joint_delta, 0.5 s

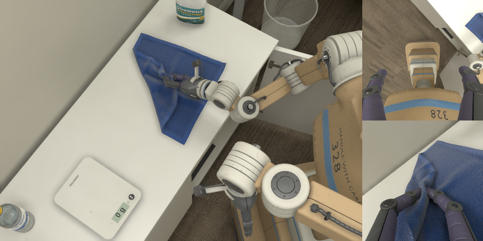R joints 3 20 -20 105 67 -47 128, 442 -495 764, 63 -63 -45, -75 -36 -55, 1, tips 0 -7 146, 0 10 148. L joints 156 -18 -144 67 4 85 -46, 362 -8 1111, -7 0 -100, 0 -100 0, 126, tips 0 75 146, 0 -74 147. Torso joints 412. Camera 490 146 1996, -5 -37 -93, -98 20 -3

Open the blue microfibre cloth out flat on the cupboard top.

R500500500500500500500549t500474500i500523499
